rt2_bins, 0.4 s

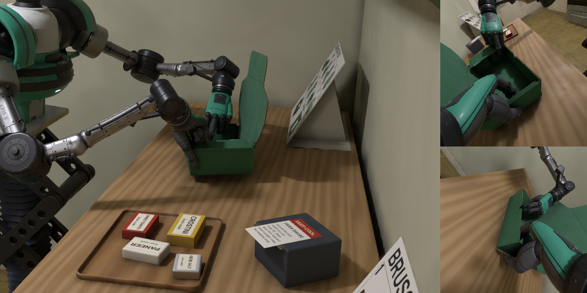R 515 -132 62, 37 7 -93, -11 99 3, 29, tips 18 23 124, 21 64 123, 8 71 122, -10 42 56, -22 41 51. L 500 100 40, -18 -5 -98, -14 99 -2, 16, tips 14 -27 125, 23 -59 125, 6 -58 124, -10 -44 57, -22 -42 51. Base. Camera 770 -1414 533, -14 94 -32, 99 16 2

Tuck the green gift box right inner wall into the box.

0 129 127 116 126 148 129 215 127 128 128 127 127 127 128 128 128 128 128 128 128 128 128 128 128 128 128 128 128 252 128 129 128 128 127 128 128 128 128 128 128 128 128 128 128 128 128 128
